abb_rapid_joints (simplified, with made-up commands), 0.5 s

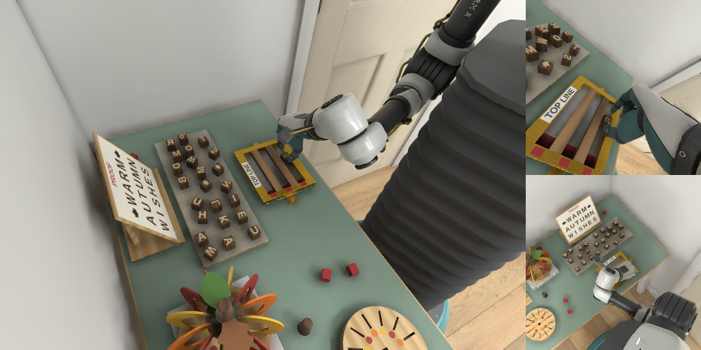R joints -12 6 103 -32 -103 106, 254 -374 45, 0 -5 -100, -33 -94 4, 15, tips 15 26 124, 15 69 126, 7 44 71, -10 40 63, -21 40 58. Torso joints 438. Base. Camera 707 -90 597, -50 -38 -78, -68 73 8
MoveAbsJ [-11.9,5.8,103.3,-32.3,-103.2,106.1], v10, fine, tool0;
g_MoveTo 15.4;
Set_thumb [14.8,25.9,124.4];
Set_index [14.9,68.7,126.0];
Set_middle [6.6,43.9,71.5];
Set_ring [-9.9,39.5,63.0];
Set_little [-21.3,39.6,58.2];
Set_torso [437.5];
Set_base [0.0,0.0,0.0];

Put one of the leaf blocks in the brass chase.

MoveAbsJ [-3.4,17.3,97.0,-20.4,-90.3,97.6], v300, fine, tool0;
g_MoveTo 14.8;
Set_thumb [14.7,26.1,124.4];
Set_index [14.8,67.9,125.0];
Set_middle [6.6,43.7,74.5];
Set_ring [-9.9,39.9,65.6];
Set_little [-21.0,39.9,58.5];
Set_base [0.1,0.1,0.0];
